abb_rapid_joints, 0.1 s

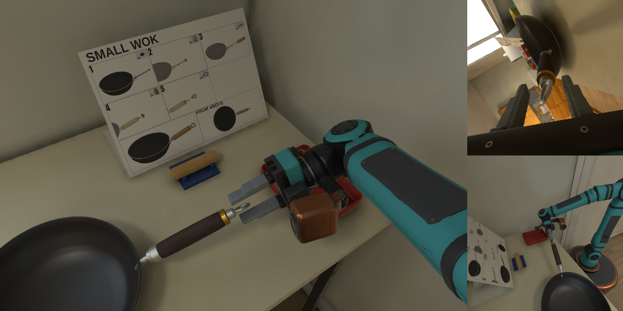R joints 19 -4 121 64 95 161, 552 46 147, 2 94 -34, -23 -33 -92, 47. Camera 247 205 657, 61 -28 -74, -39 -92 3
MoveAbsJ [18.5,-4.0,121.3,64.4,95.3,161.4], vmax, fine, tool0;
g_MoveTo 46.6;

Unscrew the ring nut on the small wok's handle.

MoveAbsJ [18.6,-4.1,121.4,64.3,95.3,161.7], vmax, fine, tool0;
